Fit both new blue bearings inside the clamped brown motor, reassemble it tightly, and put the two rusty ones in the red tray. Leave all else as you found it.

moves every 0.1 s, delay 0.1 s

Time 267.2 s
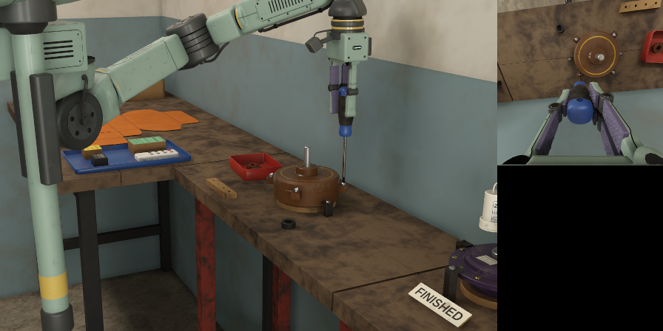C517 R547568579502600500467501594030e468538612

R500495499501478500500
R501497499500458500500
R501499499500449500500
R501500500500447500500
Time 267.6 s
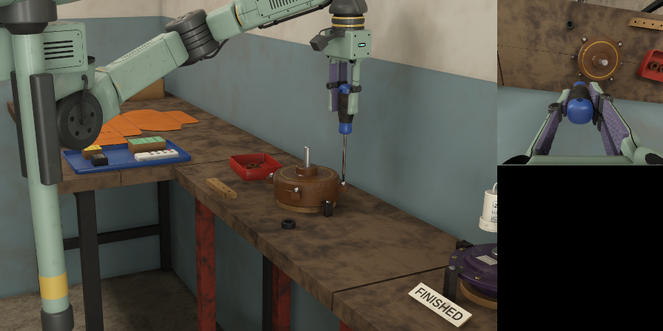C517 R548566579502600501439500579030e468536611

R501500500500447500500
R501500500500446500500
R500499499500448500500
R500499500500446500500
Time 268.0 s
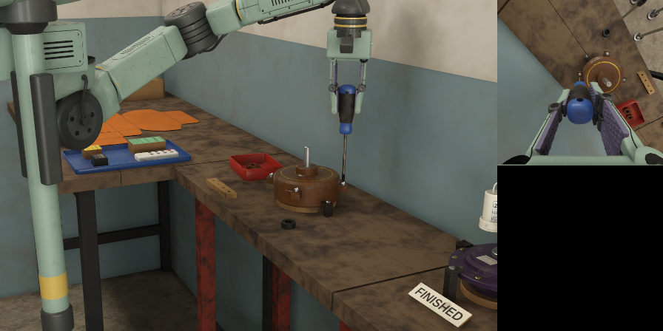C517 R548566579500600502401500512030e468532609

R501500500500447499500
R501500501500447499500
R500500501500446500500
R500499501500447500500
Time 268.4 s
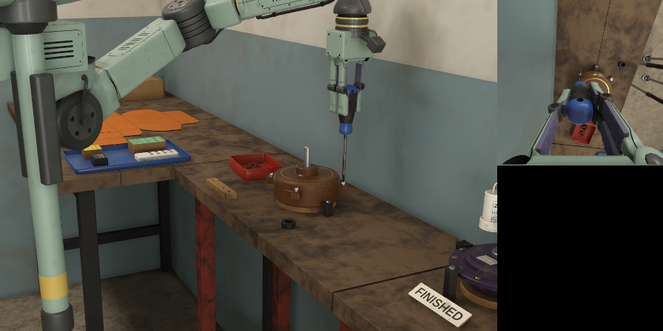C517 R548566579499600502422500437030e467528608

R501500501500447500500e498495498
R500499501500446500500e499499500
R500500501500447500500
R500501501500450500500e500503502
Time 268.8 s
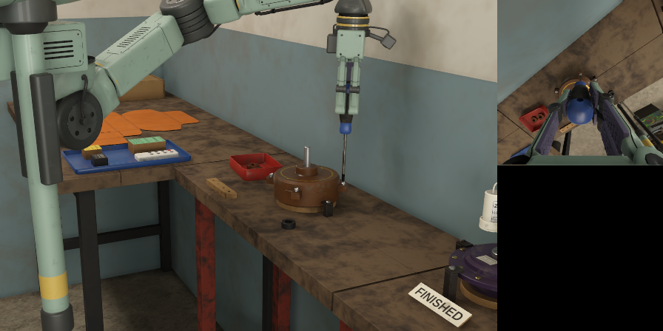C517 R548566579498600500490500400030e466525607

R500503500500468500500
R500506500500493500500
R500504499500520500500
R500502499500542500500
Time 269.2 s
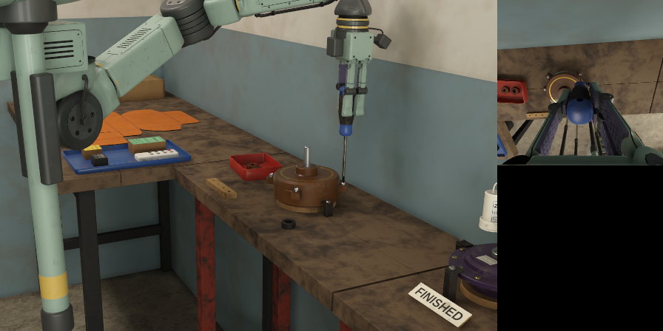C517 R549568579499600499536500407030e466526608

R500502499500554500500
R500501500500555500500
R500502500500555501500
R499502500500554501500
